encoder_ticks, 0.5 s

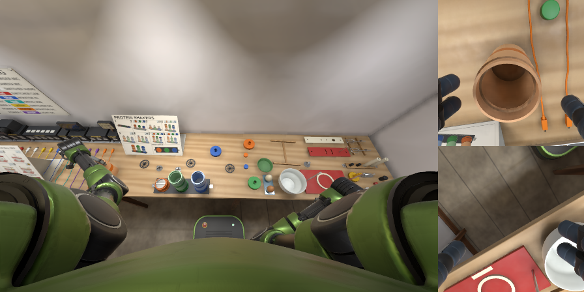R joints 59 -14 126 -34 -89 -126, 190 -519 214, 0 0 -100, 48 88 0, 88, tips 0 -53 145, 12 52 147, -12 52 147. L joints 52 32 57 -18 -53 -152, 454 744 161, 0 0 -100, 28 96 0, 96, tips 0 57 145, 12 -56 147, -12 -55 147. Torso joints 829. Base. Camera 99 1 968, 51 0 -86, 0 -100 0
2719,1886,3476,1665,1038,613,88,0,-53,145,12,52,147,-12,52,147,2640,2417,2700,1848,1443,315,96,0,57,145,12,-56,147,-12,-55,147,829,0,0,2048

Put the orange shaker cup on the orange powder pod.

2719,1886,3476,1665,1038,612,89,0,-53,145,12,53,147,-12,52,147,2636,2432,2602,1824,1527,355,69,0,42,145,12,-42,147,-12,-43,147,829,0,0,2048
